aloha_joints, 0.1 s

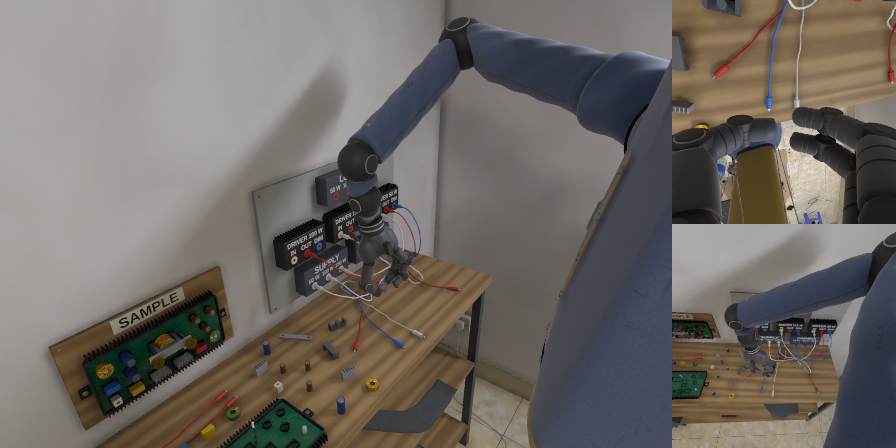R joints 108 31 -128 121 -70 5 -82, 594 -218 171, -12 -19 -97, -23 -95 21, 13, tips 0 -18 158, 15 17 160, -15 17 160. Torso joints 830. Base. Camera 113 538 750, 60 -70 -40, -77 -63 -6
[1.885, 0.546, -2.228, 2.106, -1.224, 0.088, -1.435, 0.09, 0.000, -0.018, 0.158, 0.015, 0.017, 0.160, -0.015, 0.017, 0.160, 0.830, 0.000, 0.000, 0.000]

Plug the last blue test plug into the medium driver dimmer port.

[1.828, 0.535, -2.247, 2.091, -1.196, 0.030, -1.430, 0.09, 0.000, -0.019, 0.158, 0.015, 0.017, 0.160, -0.015, 0.017, 0.160, 0.830, 0.000, 0.000, 0.000]
